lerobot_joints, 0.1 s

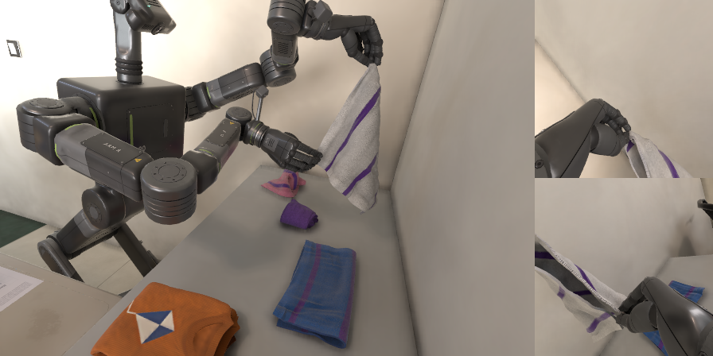R joints 84 1 -79 105 3 -103 159, 529 126 1078, 73 61 -30, 64 -77 -1, 0, tips 13 37 126, 17 52 126, 4 51 126, -13 47 122, -28 49 110. L joints 122 15 -80 76 27 -114 72, 606 166 1303, 47 44 -76, -56 -52 -65, 0, tips 14 -46 122, 21 -58 126, 4 -51 124, -13 -51 122, -27 -52 109. Torso joints 241. Base. Camera 715 -563 1304, -38 83 -40, 89 45 9
{"right_j1.pos": 83.5, "right_j2.pos": 0.8, "right_j3.pos": -78.7, "right_j4.pos": 105.2, "right_j5.pos": 3.1, "right_j6.pos": -103.5, "right_j7.pos": 158.6, "right_grip.pos": 0, "right_thumb_x.pos": 12.7, "right_thumb_y.pos": 37.5, "right_thumb_z.pos": 125.6, "right_index_x.pos": 16.8, "right_index_y.pos": 51.9, "right_index_z.pos": 125.8, "right_middle_x.pos": 3.7, "right_middle_y.pos": 50.9, "right_middle_z.pos": 126.1, "right_ring_x.pos": -12.6, "right_ring_y.pos": 46.7, "right_ring_z.pos": 121.9, "right_little_x.pos": -28.1, "right_little_y.pos": 49.3, "right_little_z.pos": 109.6, "left_j1.pos": 121.8, "left_j2.pos": 14.6, "left_j3.pos": -79.7, "left_j4.pos": 75.8, "left_j5.pos": 27.2, "left_j6.pos": -113.7, "left_j7.pos": 71.7, "left_grip.pos": 0, "left_thumb_x.pos": 14.1, "left_thumb_y.pos": -45.9, "left_thumb_z.pos": 121.8, "left_index_x.pos": 21.4, "left_index_y.pos": -58.4, "left_index_z.pos": 125.7, "left_middle_x.pos": 3.9, "left_middle_y.pos": -51.0, "left_middle_z.pos": 123.5, "left_ring_x.pos": -12.6, "left_ring_y.pos": -50.9, "left_ring_z.pos": 121.9, "left_little_x.pos": -27.5, "left_little_y.pos": -52.4, "left_little_z.pos": 109.1, "t1.pos": 241.0, "forward.pos": 0.0, "left.pos": 0.0, "turn_left.pos": 0.0}

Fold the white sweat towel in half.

{"right_j1.pos": 83.5, "right_j2.pos": 0.8, "right_j3.pos": -78.7, "right_j4.pos": 105.3, "right_j5.pos": 3.1, "right_j6.pos": -103.5, "right_j7.pos": 158.6, "right_grip.pos": 0, "right_thumb_x.pos": 17.8, "right_thumb_y.pos": 66.9, "right_thumb_z.pos": 113.3, "right_index_x.pos": 19.8, "right_index_y.pos": 35.1, "right_index_z.pos": 118.7, "right_middle_x.pos": 4.5, "right_middle_y.pos": 42.4, "right_middle_z.pos": 121.6, "right_ring_x.pos": -12.6, "right_ring_y.pos": 47.0, "right_ring_z.pos": 121.7, "right_little_x.pos": -28.0, "right_little_y.pos": 49.8, "right_little_z.pos": 109.6, "left_j1.pos": 121.8, "left_j2.pos": 14.6, "left_j3.pos": -79.7, "left_j4.pos": 75.8, "left_j5.pos": 27.2, "left_j6.pos": -113.7, "left_j7.pos": 71.7, "left_grip.pos": 0, "left_thumb_x.pos": 17.1, "left_thumb_y.pos": -60.8, "left_thumb_z.pos": 114.8, "left_index_x.pos": 20.0, "left_index_y.pos": -45.2, "left_index_z.pos": 120.5, "left_middle_x.pos": 4.2, "left_middle_y.pos": -49.9, "left_middle_z.pos": 122.0, "left_ring_x.pos": -12.6, "left_ring_y.pos": -50.8, "left_ring_z.pos": 121.9, "left_little_x.pos": -27.5, "left_little_y.pos": -52.4, "left_little_z.pos": 109.1, "t1.pos": 241.0, "forward.pos": -0.2, "left.pos": 0.0, "turn_left.pos": 0.0}
